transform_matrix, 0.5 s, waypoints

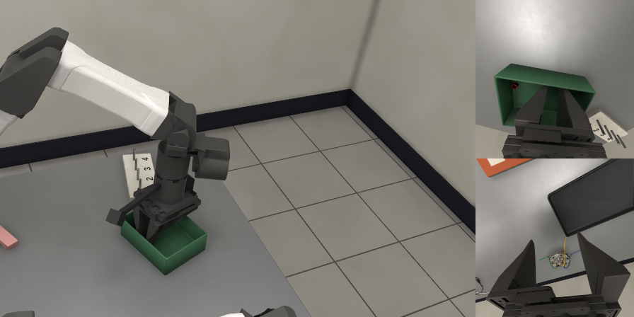R 399 -297 127, 3 3 -100, 4 100 4, 75. L 413 171 22, -6 -3 -100, -47 88 0, 20. Camera 243 -576 853, 31 71 -63, 95 -30 13
right matrix: -0.999 0.039 0.025 0.399 0.040 0.999 0.035 -0.297 -0.024 0.036 -0.999 0.127; gripper: 0.075
left matrix: -0.880 -0.470 -0.062 0.413 -0.469 0.882 -0.032 0.171 0.070 0.001 -0.998 0.022; gripper: 0.020

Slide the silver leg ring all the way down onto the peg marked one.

left matrix: -0.884 -0.463 -0.063 0.412 -0.461 0.886 -0.041 0.171 0.075 -0.008 -0.997 0.018; gripper: 0.013
